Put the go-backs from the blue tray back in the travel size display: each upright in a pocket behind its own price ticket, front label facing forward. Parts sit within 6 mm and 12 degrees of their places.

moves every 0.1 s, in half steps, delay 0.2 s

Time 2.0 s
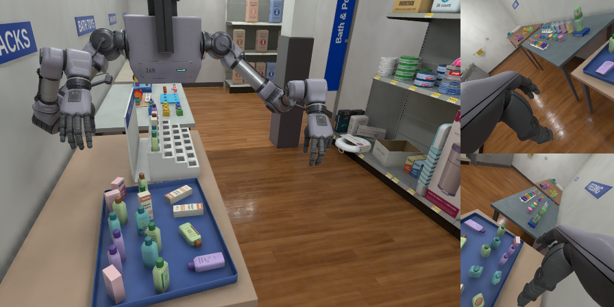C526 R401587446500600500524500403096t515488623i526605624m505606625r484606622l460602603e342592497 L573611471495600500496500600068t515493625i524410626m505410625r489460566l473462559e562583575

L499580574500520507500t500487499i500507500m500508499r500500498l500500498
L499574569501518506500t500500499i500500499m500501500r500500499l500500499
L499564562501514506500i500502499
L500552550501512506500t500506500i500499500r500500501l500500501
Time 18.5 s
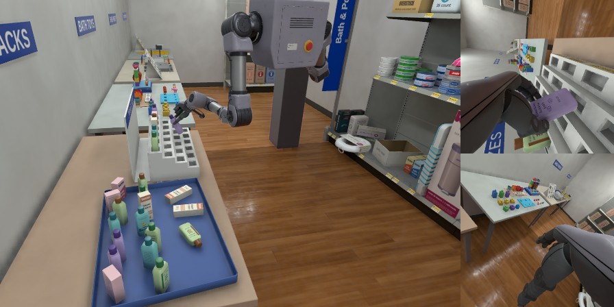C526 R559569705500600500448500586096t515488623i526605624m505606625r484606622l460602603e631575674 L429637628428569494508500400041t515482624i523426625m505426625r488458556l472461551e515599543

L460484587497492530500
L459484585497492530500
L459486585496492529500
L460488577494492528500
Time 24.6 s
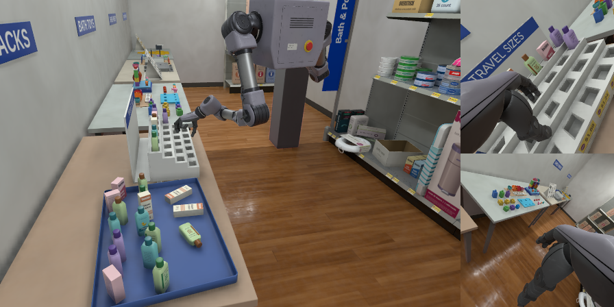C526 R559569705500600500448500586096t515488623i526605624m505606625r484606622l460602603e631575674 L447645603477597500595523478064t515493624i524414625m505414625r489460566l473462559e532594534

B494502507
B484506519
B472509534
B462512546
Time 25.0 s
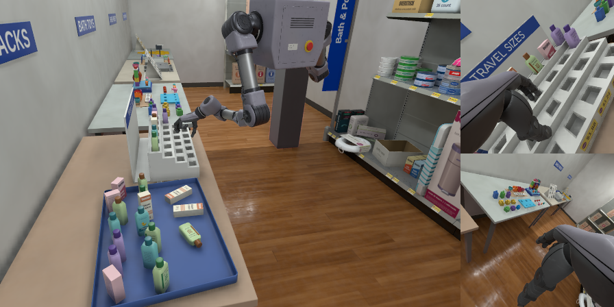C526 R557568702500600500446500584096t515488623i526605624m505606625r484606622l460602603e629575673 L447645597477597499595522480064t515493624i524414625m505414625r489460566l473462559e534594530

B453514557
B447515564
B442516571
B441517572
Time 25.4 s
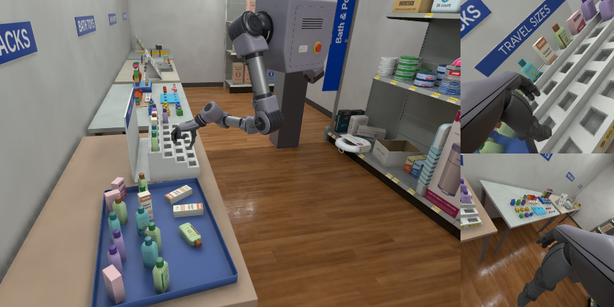C526 R542569680500600500433500574096t515488623i526605624m505606625r484606622l460602603e619575663 L451645558477597495597522496064t515493624i524414625m505414625r489460566l473462559e548594506

B441516571
B442516570
B449514562
B456513555
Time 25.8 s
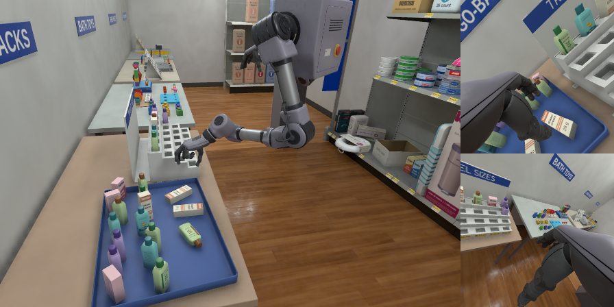C526 R531569651500600500420500560096t515488623i526605624m505606625r484606622l460602603e610575651 L465645513479597491596522515064t515493624i524414625m505414625r489460566l473462559e567594485

B464511545
B474508533
B485505519
hold
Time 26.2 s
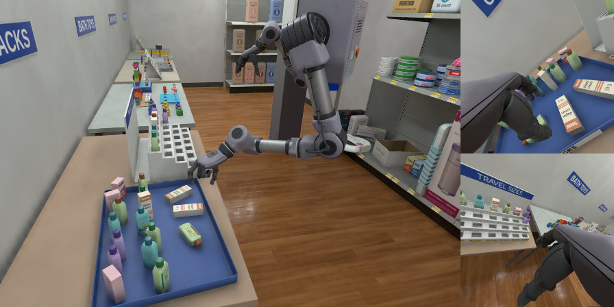C526 R525569626500600500411500546096t515488623i526605624m505606625r484606622l460602603e603575638 L482645480480597488593522530064t515493624i524414625m505414625r489460566l473462559e589594467

hold
hold
hold
hold
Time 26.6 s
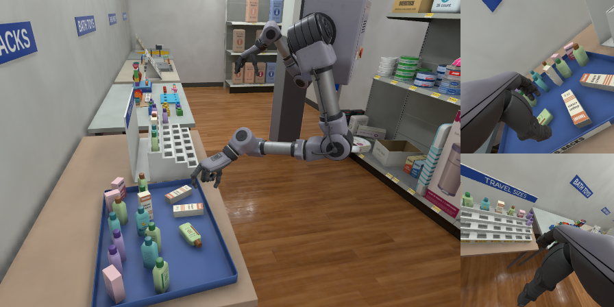C526 R525569624500600500410500544096t515488623i526605624m505606625r484606622l460602603e602575636 L485645477481597487592522532064t515493624i524414625m505414625r489460566l473462559e593594465

L494514481506496499500
L490528460512492497500
L485540439518488496500
L483550432524484495500
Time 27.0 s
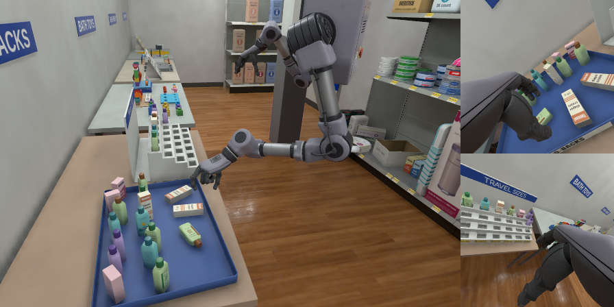C526 R525569624500600500410500544096t515488623i526605624m505606625r484606622l460602603e602575636 L484647474482598490592521534064t515493624i524414625m505414625r489460566l473462559e592594462

L480560420526482495500
L477564413528480496500
L479560417527480498500
L484554428523482500500
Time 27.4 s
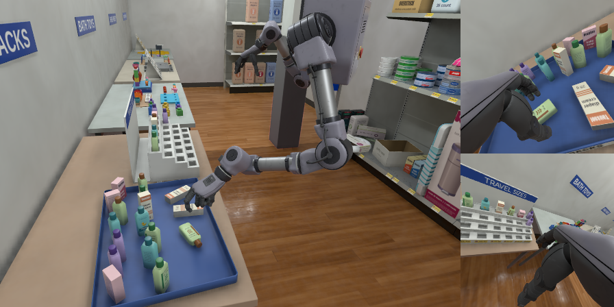C526 R525569624500600500410500544096t515488623i526605624m505606625r484606622l460602603e602575636 L480659459486599506587510548064t515493624i524414625m505414625r489460566l473462559e584592443

L488546449516486499500
L494540468510490500500
L496522485504496501500
hold
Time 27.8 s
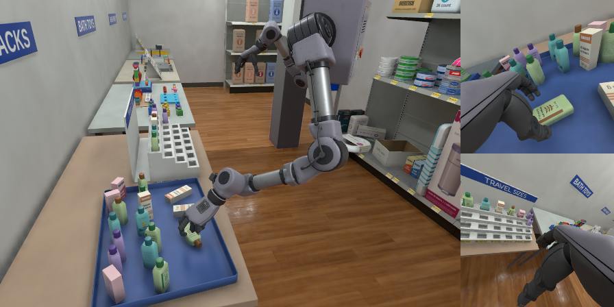C526 R525569624500600500410500544096t515488623i526605624m505606625r484606622l460602603e602575636 L477670445485597520581500559064t515493624i524414625m505414625r489460566l473462559e575588432

L500500500
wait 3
L500500503
L499500504
hold
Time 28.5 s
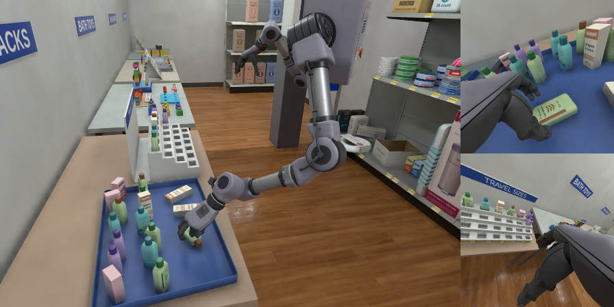C526 R525569624500600500410500544096t515488623i526605624m505606625r484606622l460602603e602575636 L476672444485597521580500560064t515493624i524414625m505414625r489460566l473462559e574588432

hold
hold
L498516499t500496500i500503500m500504500
L500530497t500495500i500505500m500505500
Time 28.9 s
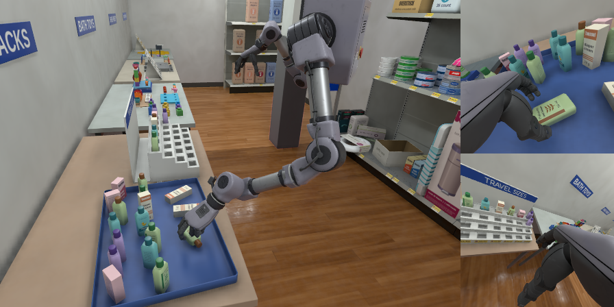C526 R525569624500600500410500544096t515488623i526605624m505606625r484606622l460602603e602575636 L476672445485597521580500560064t515493624i524414625m505414625r489460566l473462559e574588432

L500530500t500495500m500505500
L500524500t500495500i500505500m500505500
L500512500t500496500i500505500m500505500
Lt500496500i500505500m500505500
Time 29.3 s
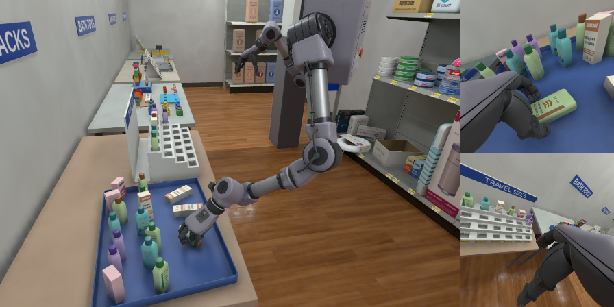C526 R525569624500600500410500544096t515488623i526605624m505606625r484606622l460602603e602575636 L476678445485597521580500560054t515488624i524418625m505419625r489460566l473462559e573590435

Lt500496500i500505500m500505500
Lt500496500i500505500m500505500
Lt500501500i500505500m500502500
Lt500499500i500501500
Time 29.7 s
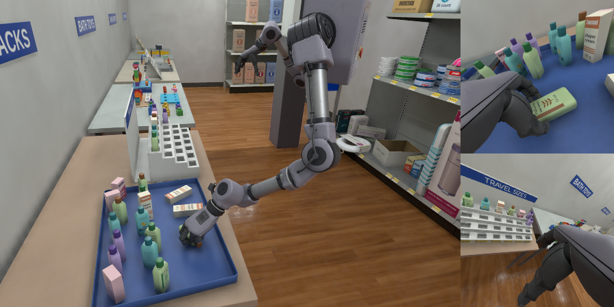C526 R525569624500600500410500544096t515488623i526605624m505606625r484606622l460602603e602575636 L476679445485597521580500560044t515484624i523425625m505425626r489460566l473462559e572591436

Lt500494499i500501499m500502499
L500496500t501488498i500502499m500504498r500500497l500500497
L503476502500502500500t501487498i500505499m500506498
L510454510497506500500r500500497
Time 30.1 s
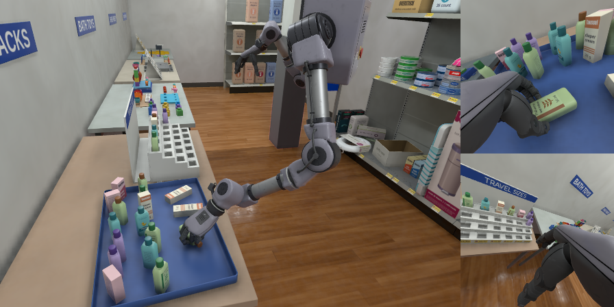C526 R525569624500600500410500544096t515488623i526605624m505606625r484606622l460602603e602575636 L476679445485597521580500560043t515484624i523426625m505426625r489460566l473462559e572591436

L526440529489514502500i500506500m500507499r500500497l500500498
L541436548480522503500l500500498
L553428562475526504500r500500497l500500498
L559422569475528504500
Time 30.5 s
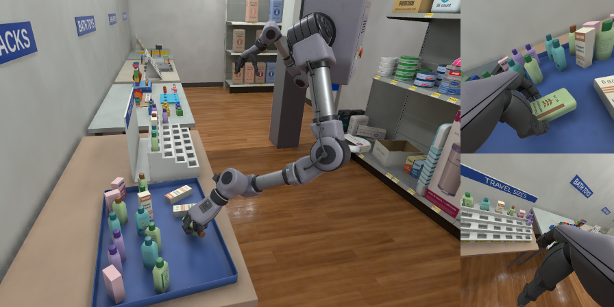C526 R525569624500600500410500544096t515488623i526605624m505606625r484606622l460602603e602575636 L482666450485598514586506551041t515483624i523426626m505426625r489460561l473462555e581587433

L559422569474530505500r500499497l500499498
L555430561477528508500
L546442552482522507500
L535454541486516505500r500499498l500499498
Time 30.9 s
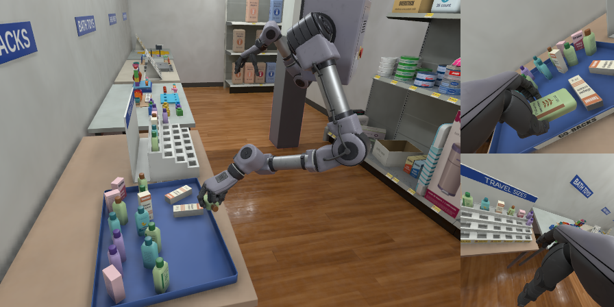C526 R525569624500600500410500544096t515488623i526605624m505606625r484606622l460602603e602575636 L493652462483599500593516533041t515483624i523426626m505427625r488459558l473462553e594586439

L518474523492510504500
hold
L500500500
hold
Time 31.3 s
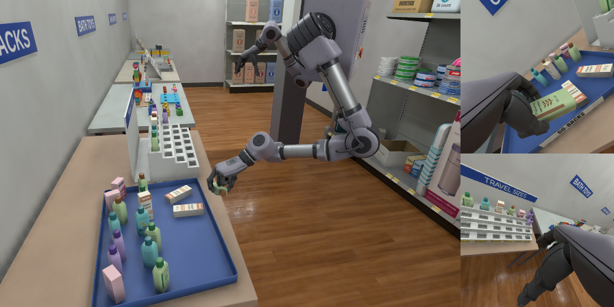C526 R525569624500600500410500544096t515488623i526605624m505606625r484606622l460602603e602575636 L499643469479598493595522522041t515483624i523426626m505427625r488458556l472461551e606584450

hold
hold
B504499496
Lt500489499r500499500l500499500 B513495485
B526490470
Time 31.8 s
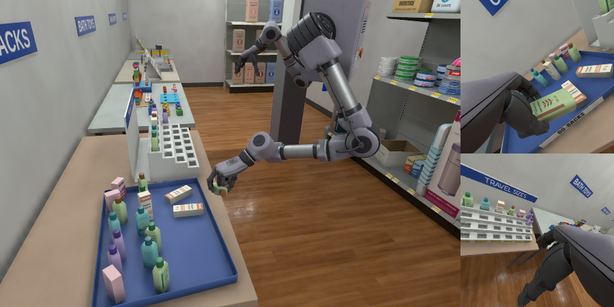C526 R525569624500600500410500544096t515488623i526605624m505606625r484606622l460602603e602575636 L499644469479598493595522521041t515483624i523426626m505427625r488458556l472460551e606583450

B539485456
B548481446
B553479439
B555478436
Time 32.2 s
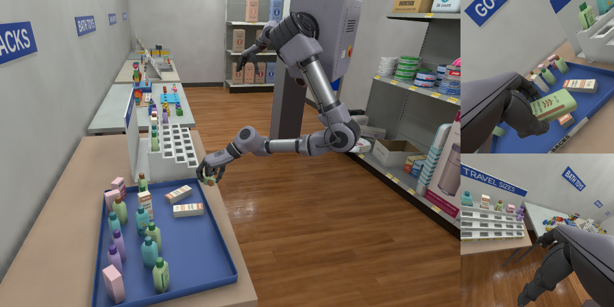C526 R527569640500600500415500553096t515488623i526605624m505606625r484606622l460602603e604575643 L484644489478598496597522512041t515483624i523427626m505427625r488457556l472460551e593583457

B552479440
B546481446
B538485455
B526490469
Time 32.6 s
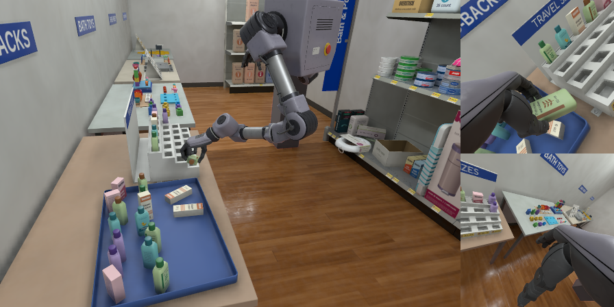C526 R536569674500600500429500570096t515488623i526605624m505606625r484606622l460602603e613574662 L463644535478598500597522491041t515483624i523427626m505427625r488457556l472460551e559583484

B513495484
hold
hold
Lt502488498m500506498
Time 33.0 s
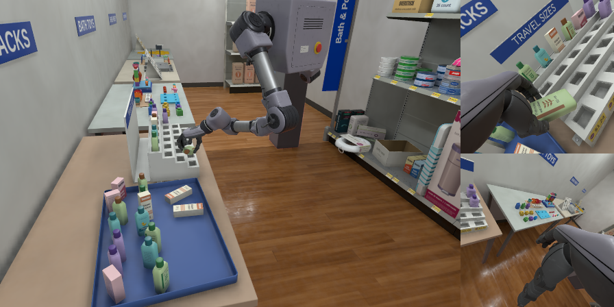C526 R540569683500600500433500574096t515488623i526605624m505606625r484606622l460602603e616574666 L459644549478598501596522485041t515483624i523427626m505427625r488457556l472460551e552583492

hold
hold
L488496516494508505500
L473492532486514512500
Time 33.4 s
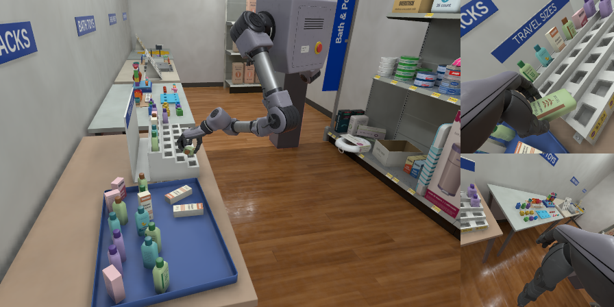C526 R540569683500600500433500574096t515488623i526605624m505606625r484606622l460602603e616575666 L459644548478598501596522485041t516483624i523426626m505427625r488457556l472460551e552583491

L463488547478520516500
L455484557473526520500
L447480571466528525500
L443478577464528528500
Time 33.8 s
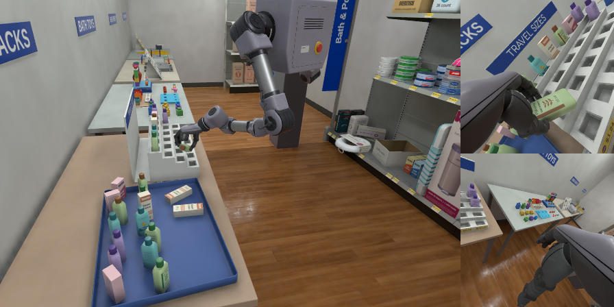C526 R540569683500600500433500574096t515488623i526605624m505606625r484606622l460602603e616575666 L452642556469595492591528471041t516483624i523426626m505427625r488457556l472460551e550588497

L443476583462528527500
L443476583461528529500
L447476588461528529500
L449478592460526527500
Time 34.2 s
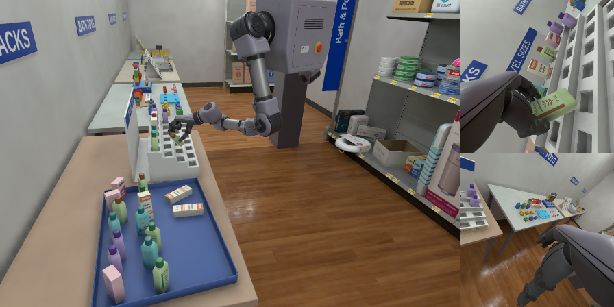C526 R540569683500600500433500574096t515488623i526605624m505606625r484606622l460602603e616575666 L439636572447581476576533444041t516483624i523426626m505427625r488457556l472460551e543595513

L451482599460526527500
L457488598462528527500
L462496604461530526500
L467504608461530526500t500488499i500505499m500505499
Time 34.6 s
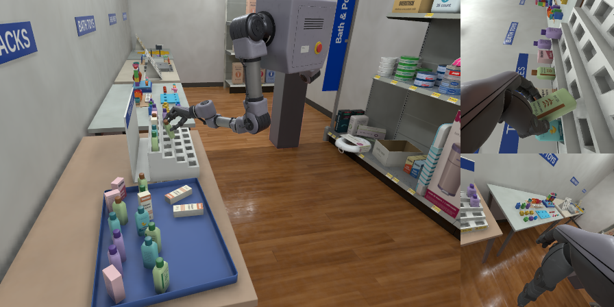C526 R540569683500600500433500574096t515488623i526605624m505606625r484606622l460602603e616575666 L427631593426558467555526421041t516483624i523426626m505427625r488457556l472460551e533600530

L473512602466528522500
L481518586471526516500
L490524567476522512500
L495526546484516508500
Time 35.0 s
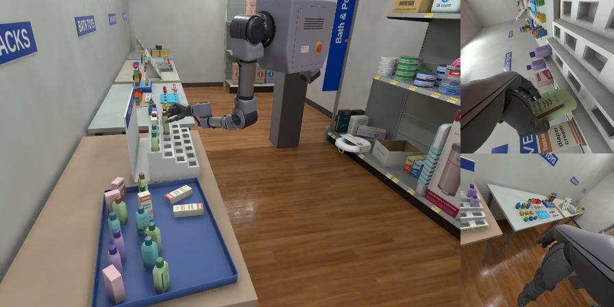C526 R540569683500600500433500574096t515488623i526605624m505606625r484606622l460602603e616575666 L420631618409532472531507405041t515483625i523426626m505426626r488457556l472460551e518599546

L498518523492510504500
L498506506
hold
hold
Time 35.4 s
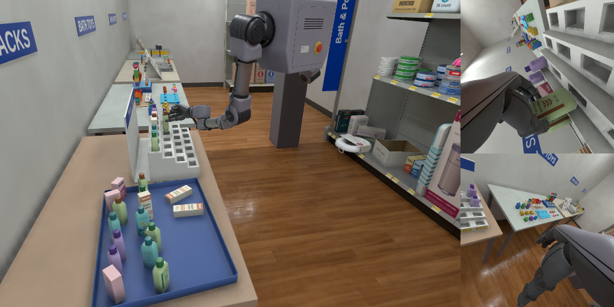C526 R540569683500600500433500574096t515488623i526605624m505606625r484606622l460602603e616575666 L419635625406525477524500403041t515483625i523426626m505426626r488457556l472460551e514599549

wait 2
L500500497
hold
L500500497
hold
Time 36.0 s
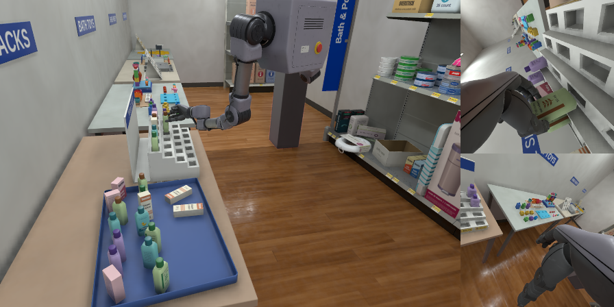C526 R540569683500600500433500574096t515488623i526605624m505606625r484606622l460602603e616575666 L419635624406526477524500403041t515483625i523426626m505426626r488457556l472460551e514599549

hold
hold
L500500500497498498500
L502504501495498496500
L500514503
